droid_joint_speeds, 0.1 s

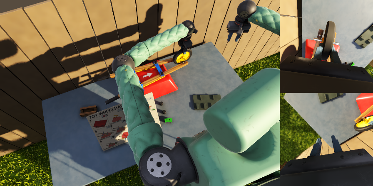R joints 54 75 -47 118 -95 101 64, 637 -482 400, 0 0 -100, 42 91 0, 34. L joints 82 1 -95 73 83 -82 -16, 797 -256 236, 0 0 -100, -100 -2 0, 24. Torso joints 793. Base. Camera -5 283 1303, 49 -11 -87, -35 -93 -8

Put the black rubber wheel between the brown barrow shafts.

[0.00, 0.00, 0.00, 0.00, 0.00, 0.00, 0.00, 0.69, -0.09, -0.01, -0.03, -0.04, -0.07, 0.06, -0.02, 1.00, 0.000, 0.000, 0.000, 0.00]
